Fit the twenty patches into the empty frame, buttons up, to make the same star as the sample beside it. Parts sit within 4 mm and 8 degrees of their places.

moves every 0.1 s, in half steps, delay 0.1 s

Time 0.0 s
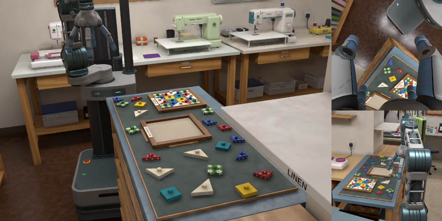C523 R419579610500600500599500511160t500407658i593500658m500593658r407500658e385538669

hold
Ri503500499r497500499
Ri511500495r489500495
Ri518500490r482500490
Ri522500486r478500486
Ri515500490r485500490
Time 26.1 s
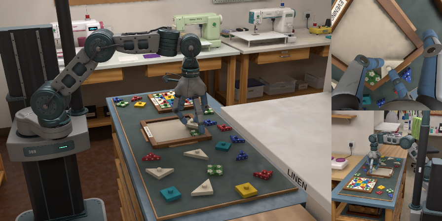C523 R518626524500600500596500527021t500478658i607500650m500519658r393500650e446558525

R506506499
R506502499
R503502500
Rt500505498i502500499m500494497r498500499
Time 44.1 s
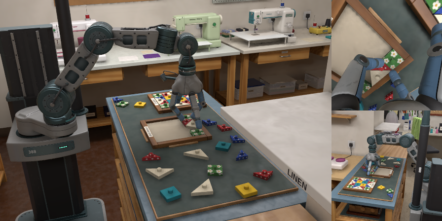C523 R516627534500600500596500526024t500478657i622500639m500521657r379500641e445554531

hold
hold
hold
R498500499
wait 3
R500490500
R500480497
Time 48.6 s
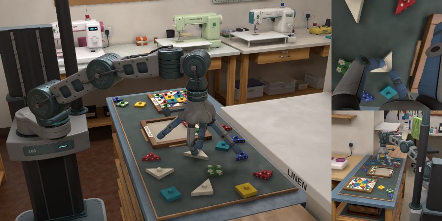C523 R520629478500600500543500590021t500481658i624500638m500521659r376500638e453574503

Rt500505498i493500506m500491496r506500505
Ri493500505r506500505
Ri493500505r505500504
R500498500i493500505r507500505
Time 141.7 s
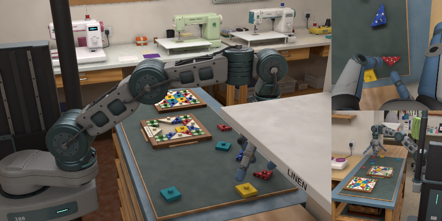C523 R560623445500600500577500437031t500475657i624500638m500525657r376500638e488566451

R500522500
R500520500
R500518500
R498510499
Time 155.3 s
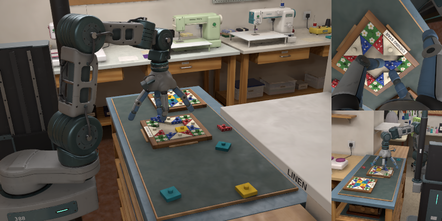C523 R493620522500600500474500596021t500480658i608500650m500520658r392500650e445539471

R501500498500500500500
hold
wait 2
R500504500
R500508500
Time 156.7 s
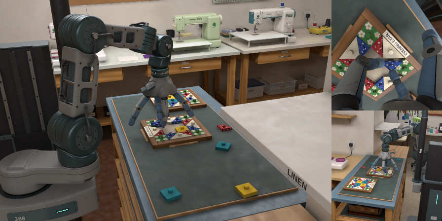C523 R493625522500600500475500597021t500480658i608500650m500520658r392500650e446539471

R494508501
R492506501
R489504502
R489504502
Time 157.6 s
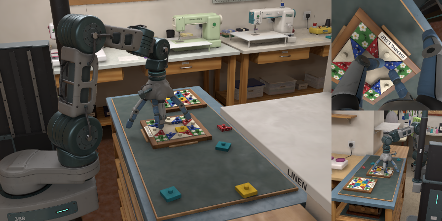C523 R490627523500600500474500597021t500480658i608500650m500519658r392500650e445539471

Rt500497500i514500489m500504500r486500489
Ri510500492m500505500r490500492
Rm500503500
Rm500501500
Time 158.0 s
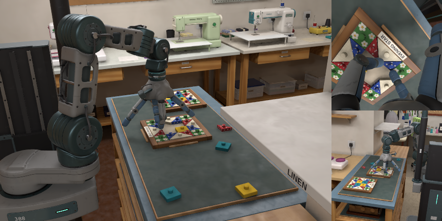C523 R490627523500600500474500597026t500477657i622500640m500522657r378500640e445539471

Ri501500499
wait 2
R498492499
R501482498
R514474498
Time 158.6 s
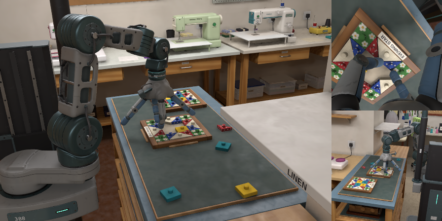C523 R490626523500600500474500597028t500477658i624500638m500523657r376500638e445539471

R533472499t500498500m500502500
R556474499
R576478499
R588484498500498500500
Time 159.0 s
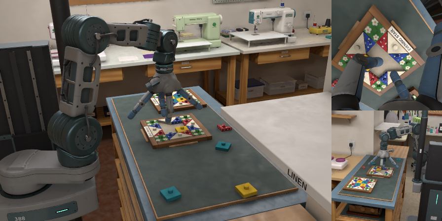C523 R499621522500600500474500597031t500475658i624500638m500525657r376500638e447540472

R594490497
R594496497
R594500497
R594504497500498497500
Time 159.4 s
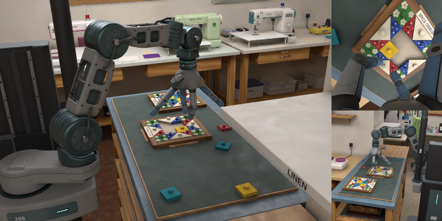C523 R518619522499600500474500596032t500475658i624500638m500525657r376500638e459545479

R591506498
R587510497
R578512498
R560512500
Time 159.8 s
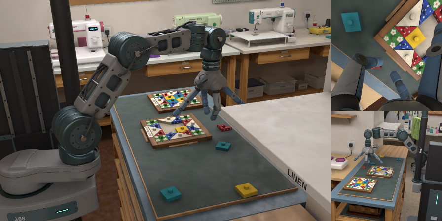C523 R537620521499600500472500596032t500475658i624500638m500525657r376500638e473555485

R539508501
R518504499
hold
hold
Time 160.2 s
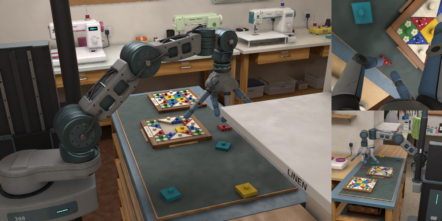C523 R544622521500600500473500596032t500475658i624500638m500525657r376500638e480562489

hold
hold
R497510500500498500500
R497520500
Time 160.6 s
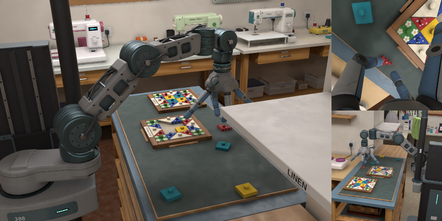C523 R544622521500600500473500596032t500475658i624500638m500525657r376500638e480562489

R498526499500498500500
R500524500
R497520500
R500516500
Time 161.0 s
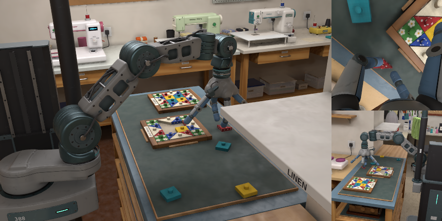C523 R544627521500600500471500596032t500475658i624500638m500525657r376500638e480562488

R500510500
R500506500t500505500m500496500
R498504499
Rt500505500m500496500
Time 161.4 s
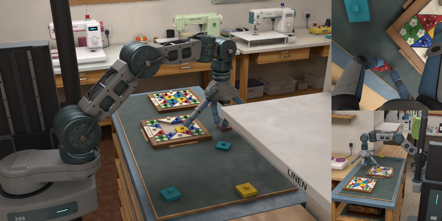C523 R544629521500600500471500596028t500477658i624500638m500524657r376500638e480562488

R500502500t500506500m500496500
R499504502m500496500
Rt500506500m500501500
Rt500503498i499500501m500496498
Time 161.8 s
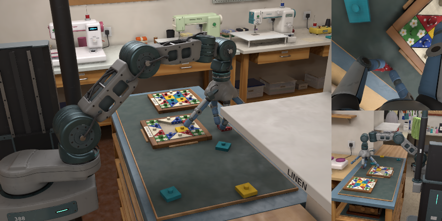C523 R544629521501600500471500596021t500482658i624500638m500521658r376500638e480562487

Rt500504497i494500505m500493496r503500503
Ri493500506r506500505
Ri493500506r507500506
R499500502i493500505r506500505
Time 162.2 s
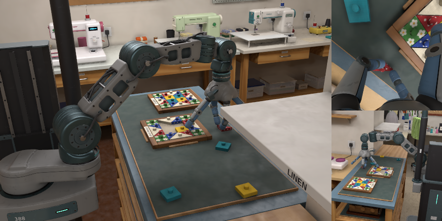C523 R544629521501600500471500596021t500482657i619500642m500522657r380500642e480562487

R499490502i493500505r507500505
R492478501i494500505
R479466502i493500504r504500503
R457458508i496500503r505500503
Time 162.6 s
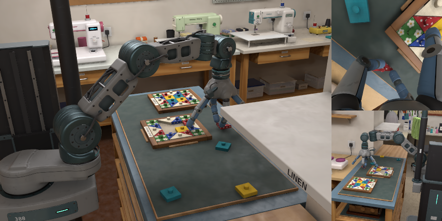C523 R543627521500600500471500596021t500482657i612500648m500522657r387500647e479561488

R433456513i499500500r505500503
R416460515i498500501
R409472515
R409484515500502503500
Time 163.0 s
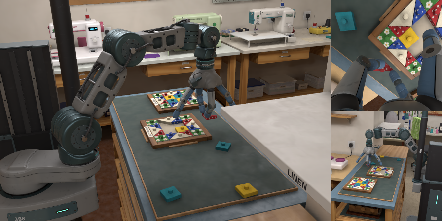C523 R529618524501600500471500596021t500482657i608500650m500522657r392500650e470552485

R406494515
R406500515499502502500
R405504517
R410506518
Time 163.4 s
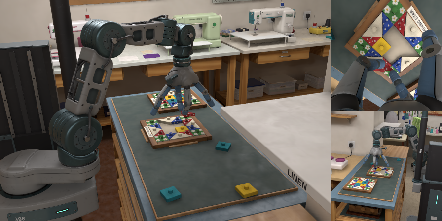C523 R512617527501600500473500596021t500482657i607500651m500522657r392500650e457544480

R418508514
R432508512
R451508509
R471506506502502501500
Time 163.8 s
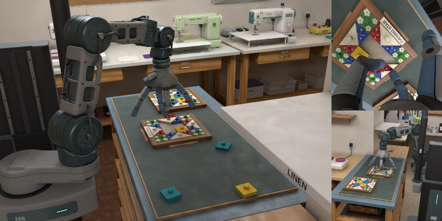C523 R493619530501600500473501596021t500482657i607500651m500522657r392500650e448541476

hold
hold
hold
hold
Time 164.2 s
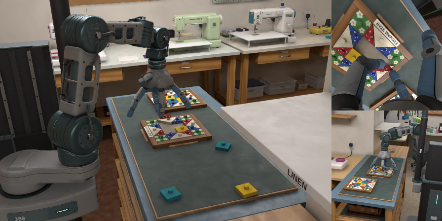C523 R491620530500600500474500596021t500482657i607500651m500522657r392500650e446540475

hold
R500504500
R500508500
R500512500
R500512500
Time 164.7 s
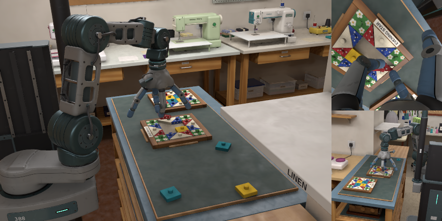C523 R491621530500600500474500596021t500482657i607500651m500522657r392500650e447540475

R501512498
R501512498
R500512500
R500512500
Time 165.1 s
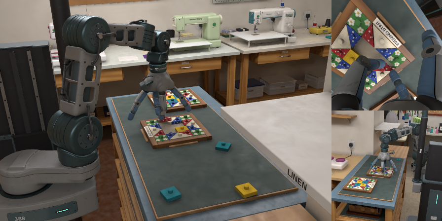C523 R491623530500600500474500596021t500482657i607500651m500522657r392500650e447541476

R500512500
R500510500
R498508503
R494506505500498500500
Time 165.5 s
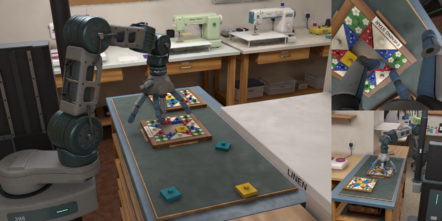C523 R491626530500600500474500596021t500482657i607500651m500522657r392500650e448541476

R491504508
R491504508
R492504507
hold
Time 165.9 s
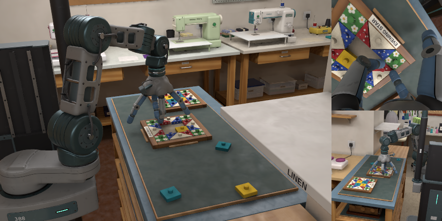C523 R490627532500600500473500596021t500482657i607500651m500522657r392500650e447541477

R498502503
Rt500502498i504500497m500495498r496500498
Rt500499499i512500492m500498499r489500493
Rt500496500i514500490m500501500r485500489
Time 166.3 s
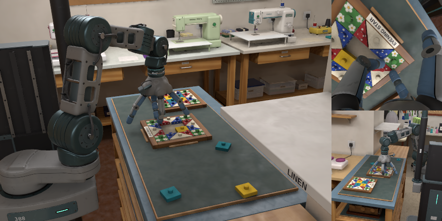C523 R490627533500600500473500596021t500481657i607500650m500521657r392500650e447541478

Ri512500491r489500491
Ri507500493m500502501r493500494
Ri504500496
Rr498500498
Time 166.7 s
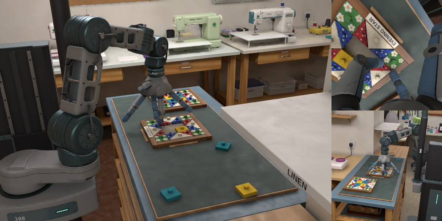C523 R489627533500600500473500596025t500478657i622500640m500522657r378500640e447541478

hold
hold
R500492500
R502482497500502500500
R511474488500506500500
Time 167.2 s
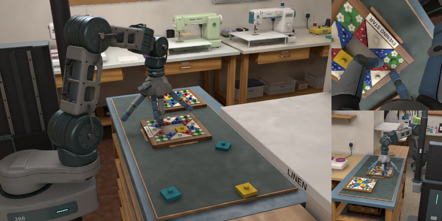C523 R489627533500600500473500596026t500477657i624500638m500523658r376500638e447541478

R524470478500510500500t500498500m500502500
R546472462500518500500
R562478446500524500500t500498500
R572486436500528500500e518502489
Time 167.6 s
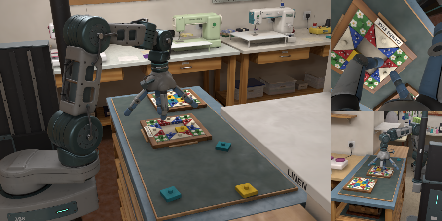C523 R493622529500600500478500598028t500476657i624500638m500524658r376500638e448541475

R576490434500530500500
R575494436498530499500
R577498433498530499500
R574500433500530500500
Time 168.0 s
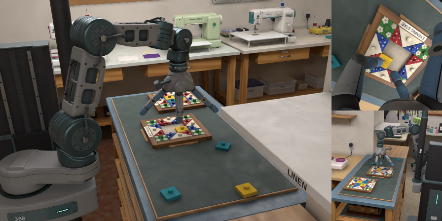C523 R510619515500600500501500600031t500475657i624500638m500525658r376500638e453542472

R576502434500530500500
R576504434498530499500
R575506436498530499500
R570510440500528497500
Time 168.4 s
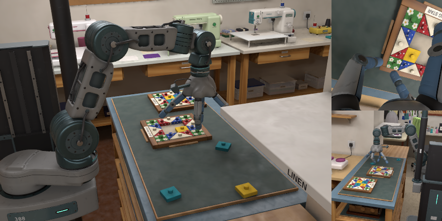C523 R526619501499600500523500597031t500475657i624500638m500525658r376500638e462545470

R563512445501526498500
R548510458501520498500
R533508472498512499500
R515504486498506499500
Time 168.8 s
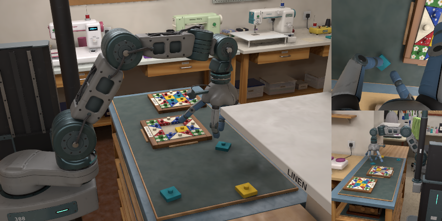C523 R539621490499600500540500592031t500475657i624500638m500525658r376500638e471550467

hold
hold
hold
hold
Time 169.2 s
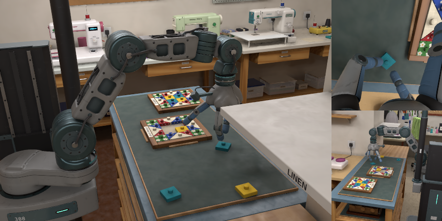C523 R541622488500600500543500590031t500475657i624500638m500525658r376500638e472551467

hold
R499510502
R497520500
R497526500
